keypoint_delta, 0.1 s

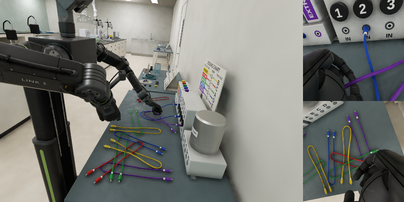R -114 265 509, -19 32 93, 41 88 -22, 11, tips 14 23 91, 15 56 92, 5 37 62, -8 34 55, -18 33 50. L 102 598 1062, 20 89 -41, -90 0 -44, 0, tips 14 -32 90, 16 -46 91, 5 -38 53, -9 -36 47, -18 -35 43. Base. Camera 628, 4 41 91, 100 -9 0

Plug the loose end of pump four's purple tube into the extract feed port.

R500500500t500500500i500499500m500500500r499500500l500500501 L500500501497500497505499501t501495498i501504498m500500500r500500500l501501501 B500500500
